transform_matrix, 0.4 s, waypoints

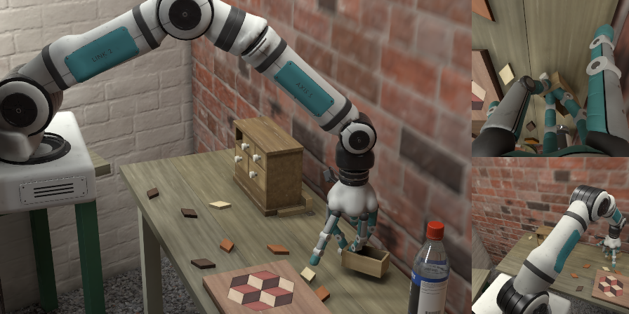R 666 -197 790, 1 0 -100, 64 -76 0, 5, tips 0 -11 146, 97 -31 142, 6 9 146, -6 8 146, -100 -32 140. Base. Camera 19 -1410 1579, 29 87 -40, 95 -31 0
matrix: 0.764 0.645 0.005 0.666 0.645 -0.764 -0.001 -0.197 0.003 0.004 -1.000 0.790; gripper: 0.005; thumb: 0.000 -0.011 0.146; index: 0.097 -0.031 0.142; middle: 0.006 0.009 0.146; ring: -0.006 0.008 0.146; little: -0.100 -0.032 0.140
base: 0.000 0.000 0.000

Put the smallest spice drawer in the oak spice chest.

matrix: 0.649 0.761 0.004 0.618 0.761 -0.649 -0.008 -0.133 -0.003 0.008 -1.000 0.825; gripper: 0.007; thumb: 0.000 0.013 0.129; index: 0.100 -0.032 0.140; middle: -0.006 -0.009 0.131; ring: 0.006 -0.011 0.131; little: -0.096 -0.031 0.142
